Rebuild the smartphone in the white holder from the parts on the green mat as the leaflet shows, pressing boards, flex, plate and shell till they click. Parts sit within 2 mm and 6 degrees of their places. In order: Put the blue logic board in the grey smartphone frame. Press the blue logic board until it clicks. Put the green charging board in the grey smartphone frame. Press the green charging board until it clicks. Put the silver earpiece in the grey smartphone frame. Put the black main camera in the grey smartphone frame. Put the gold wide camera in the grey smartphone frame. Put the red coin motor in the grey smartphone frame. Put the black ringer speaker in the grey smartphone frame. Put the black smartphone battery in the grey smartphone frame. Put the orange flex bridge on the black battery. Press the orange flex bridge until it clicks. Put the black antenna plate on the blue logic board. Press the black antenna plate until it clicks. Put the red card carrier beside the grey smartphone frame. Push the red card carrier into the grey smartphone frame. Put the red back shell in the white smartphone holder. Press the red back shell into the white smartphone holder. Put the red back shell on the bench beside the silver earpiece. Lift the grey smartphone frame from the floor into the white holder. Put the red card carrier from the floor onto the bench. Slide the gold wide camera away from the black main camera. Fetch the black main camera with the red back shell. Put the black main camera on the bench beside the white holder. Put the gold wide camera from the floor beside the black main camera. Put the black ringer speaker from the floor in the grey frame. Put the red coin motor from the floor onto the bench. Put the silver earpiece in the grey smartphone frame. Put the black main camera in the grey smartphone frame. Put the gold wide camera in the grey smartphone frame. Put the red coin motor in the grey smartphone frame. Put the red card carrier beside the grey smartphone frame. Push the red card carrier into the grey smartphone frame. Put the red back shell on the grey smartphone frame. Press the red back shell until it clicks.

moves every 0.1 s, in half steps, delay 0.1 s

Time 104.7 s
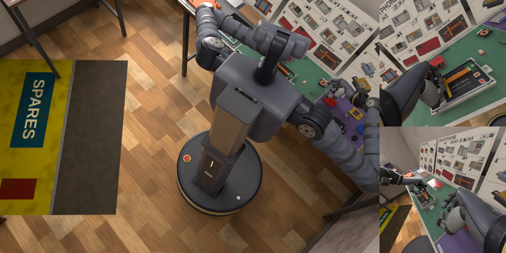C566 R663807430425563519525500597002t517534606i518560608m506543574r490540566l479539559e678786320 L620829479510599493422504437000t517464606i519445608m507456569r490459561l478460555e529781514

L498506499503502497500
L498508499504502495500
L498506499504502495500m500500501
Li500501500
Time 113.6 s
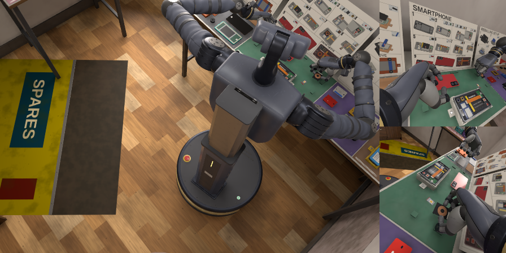C566 R666826461489598487425500566017t517524607i517568608m506544567r490541561l479540554e689794376 L611808509548561436420500440009t518470607i518436608m506457574r490460566l479461560e491768507

R400498535500508500500
R400500535502508501500
R400500535502508501500
R400500535500508500500
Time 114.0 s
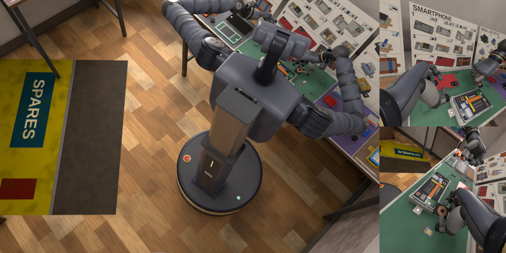C566 R644826469488598487428500570017t517524607i517568608m506544567r490541561l479540554e685798384 L611808510548561437420500440009t518470607i518436608m506457574r490460566l479461560e491768507

R400500535500508500500
R400500535500508500500
R406504534502508501500
R424510526503508500500
